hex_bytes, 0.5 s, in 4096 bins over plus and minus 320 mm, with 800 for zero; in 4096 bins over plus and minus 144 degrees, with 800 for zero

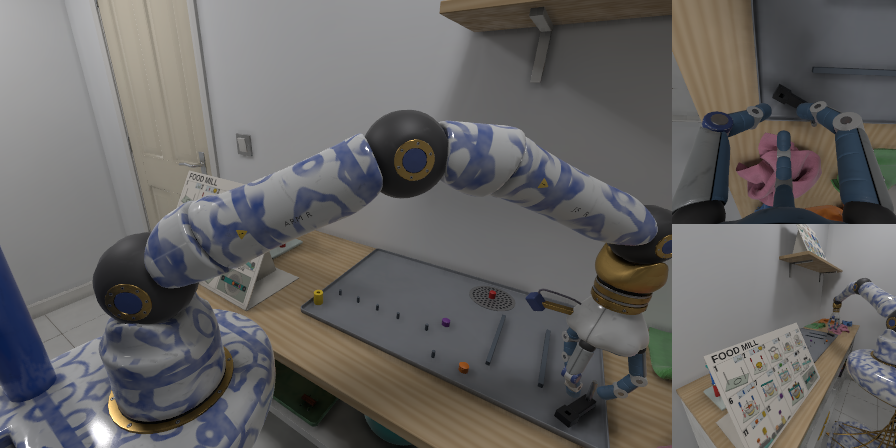R 386 417 373, 0 100 0, 89 0 46, 34, tips 0 -25 147, 22 13 147, -22 12 147. Base. Camera 504, 0 38 92, 100 0 0

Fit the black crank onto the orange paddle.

8127E88F58027F9800C20800800800800800800800800800800800800
